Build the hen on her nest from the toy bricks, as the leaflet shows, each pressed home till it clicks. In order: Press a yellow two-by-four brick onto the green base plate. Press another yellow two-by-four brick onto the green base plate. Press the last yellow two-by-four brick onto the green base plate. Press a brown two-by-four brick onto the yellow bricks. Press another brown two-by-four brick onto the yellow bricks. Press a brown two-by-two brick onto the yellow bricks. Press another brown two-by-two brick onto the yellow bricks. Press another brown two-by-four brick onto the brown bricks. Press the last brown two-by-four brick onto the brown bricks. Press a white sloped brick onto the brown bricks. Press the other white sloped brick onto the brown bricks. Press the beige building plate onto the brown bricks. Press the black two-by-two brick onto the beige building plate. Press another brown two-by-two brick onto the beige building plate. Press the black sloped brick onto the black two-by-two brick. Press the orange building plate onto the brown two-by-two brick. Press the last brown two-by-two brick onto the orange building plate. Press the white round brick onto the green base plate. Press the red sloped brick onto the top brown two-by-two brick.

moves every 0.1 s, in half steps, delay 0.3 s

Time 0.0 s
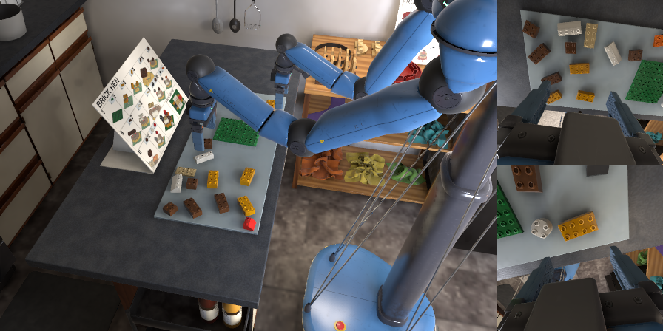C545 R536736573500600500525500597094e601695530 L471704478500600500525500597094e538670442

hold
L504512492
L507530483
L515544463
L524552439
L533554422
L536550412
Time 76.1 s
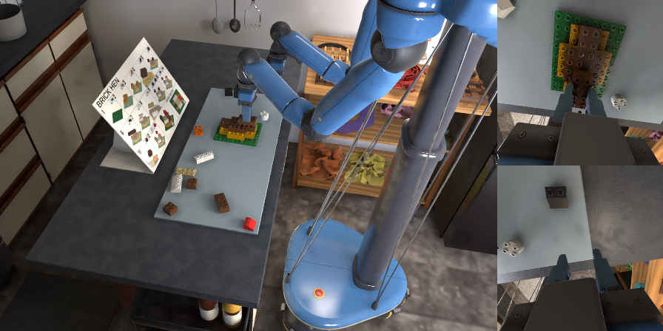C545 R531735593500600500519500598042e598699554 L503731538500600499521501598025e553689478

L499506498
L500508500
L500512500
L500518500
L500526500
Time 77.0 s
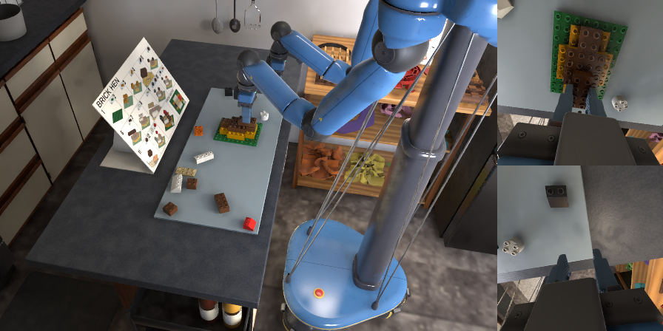C545 R532735593500600501519499598042e598699554 L503733538499600500521500598025e553688478

L499500498
L500496500
hold
hold
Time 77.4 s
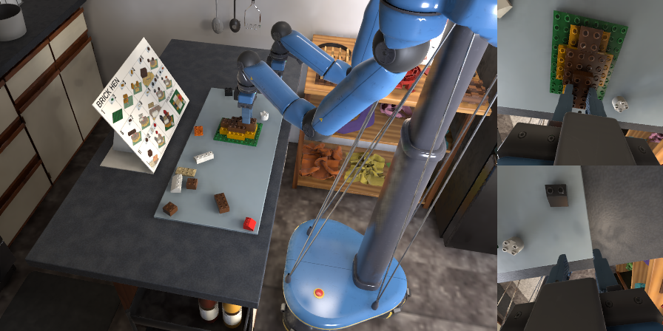C545 R532735593500600500519500598042e598699554 L503733538500600500521500598025e554689478

hold
hold
L500498500
L500498500
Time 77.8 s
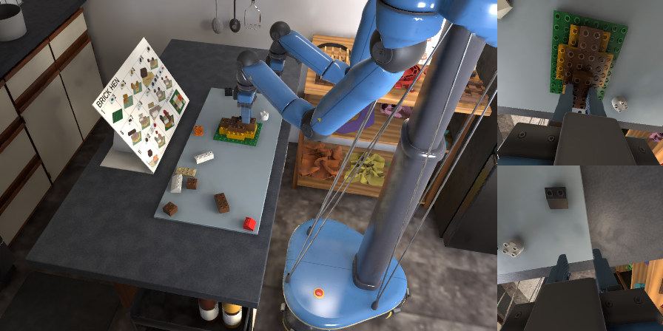C545 R532735593500600500519500598042e598699554 L503733538500600499521501598025e553689478

L500496500
hold
hold
hold
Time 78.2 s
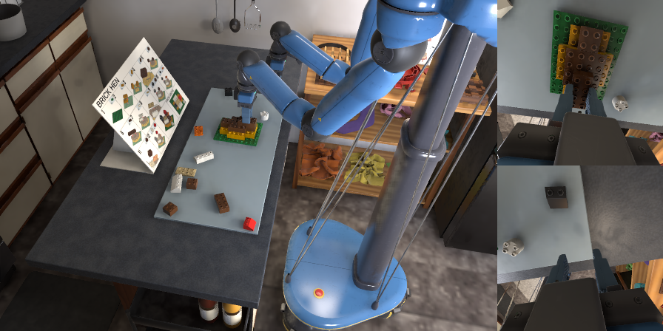C545 R531735593500600500519500598042e598699554 L503733538500600499521501598025e553689478

L500502500
L500506500500500500510
hold
hold
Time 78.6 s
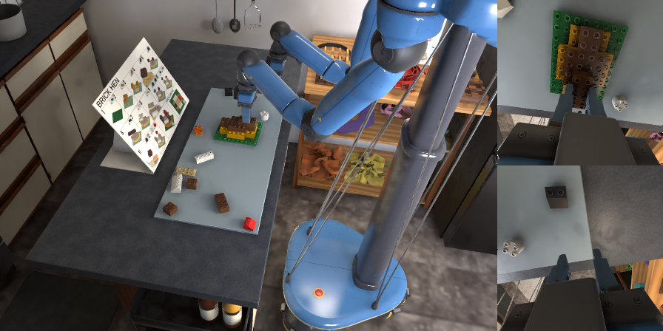C545 R532735593500600500519500598042e598699554 L503733538500600499521501598025e553689478

hold
L500500500500500500500
hold
L500498500
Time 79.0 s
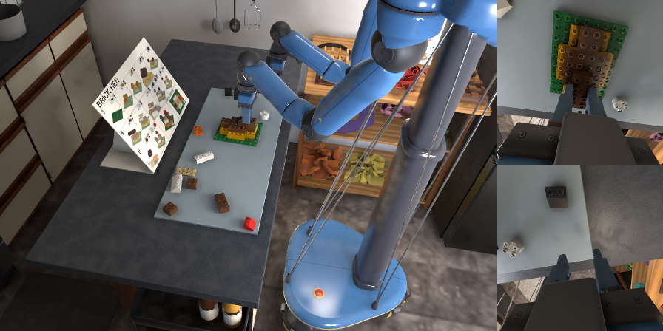C545 R532735593500600500519500598042e598699554 L503733538500600500521500598028e554689478

L500490500
L500480494500502500496
L495474472500510500500
L488476445500518500500
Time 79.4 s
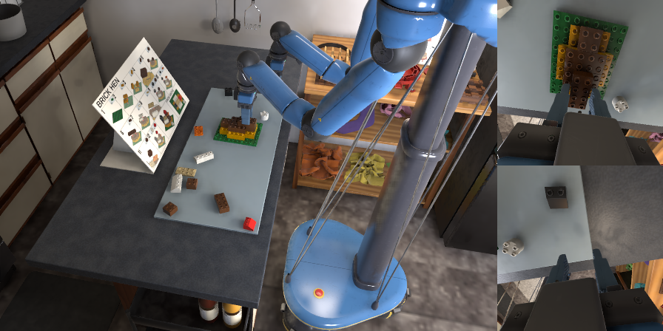C545 R532735593500600500519500598042e598699554 L502732538500600500521500598035e553689478

L483486420500526500500
L481498404500532500500
L478508400500534500500
L479514402498534501500
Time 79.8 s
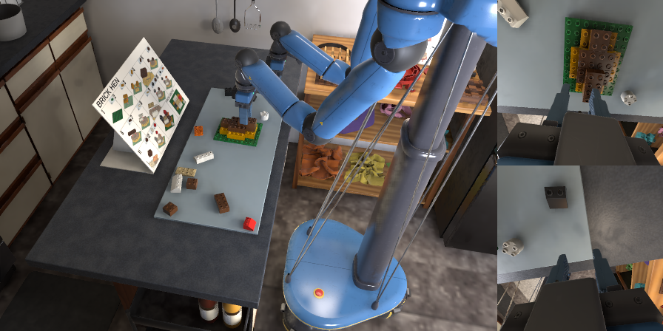C545 R532735593500600500519500598042e598699554 L500728524500600500537500593031e555691472

L479514402498534501500
L479512402498534501500
L479512402500534500500
L480512400500536500500
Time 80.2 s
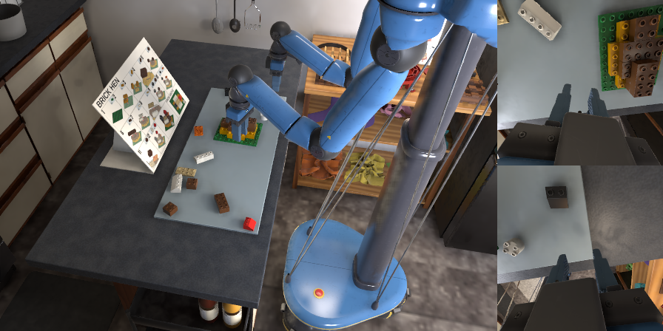C545 R532735593500600500519500598042e598699554 L495730505500600500557500582031e558695462

L480512400498536501500
L478514400498534501500
L478514400498534501500
L478514400498534501500
